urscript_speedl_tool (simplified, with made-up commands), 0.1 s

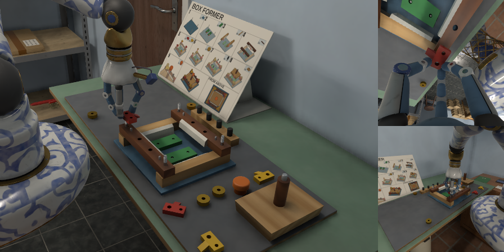R -159 494 895, -3 100 2, -82 -2 -57, 16, tips 0 -30 148, 8 5 147, -7 5 148. Base. Camera 609, 2 51 86, 100 -3 0

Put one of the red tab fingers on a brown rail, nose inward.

speedl(in_tool([0.001, -0.001, 0.035, 0.00, 0.00, 0.00]), a=5)
rq_move(253)
set_thumb([0.000, 0.000, 0.000])
set_index([0.000, 0.000, 0.000])
set_middle([0.000, 0.000, 0.000])
set_base([0.000, 0.000, 0.00])
